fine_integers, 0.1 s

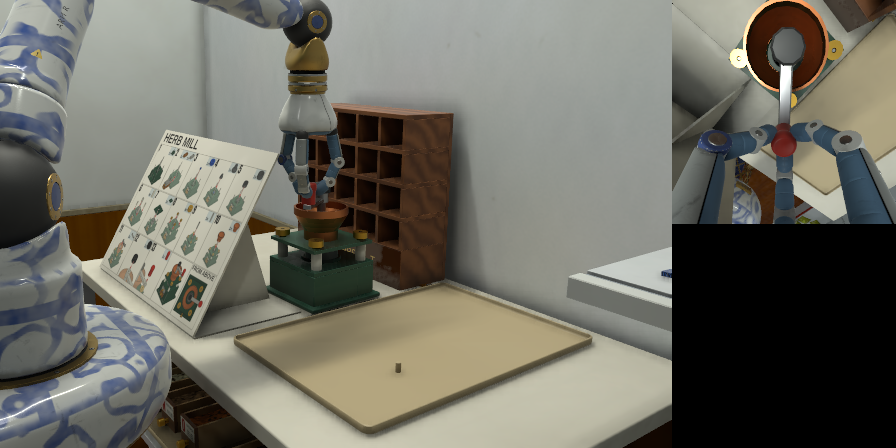R 524 147 1026, 3 2 -100, 24 -97 -2, 16, tips 0 -16 144, 15 7 144, -13 9 143. Base. Camera -52 -717 1219, 57 79 -23, 81 -59 1
52377,14711,102627,-30986,-3707,-573,1648,0,-1645,14403,1493,698,14417,-1328,853,14322,0,0,0

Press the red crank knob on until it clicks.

52234,14587,102648,-30923,-3717,-673,2433,0,1105,12553,-2057,-1152,11417,1822,-1097,11722,-13,7,-1
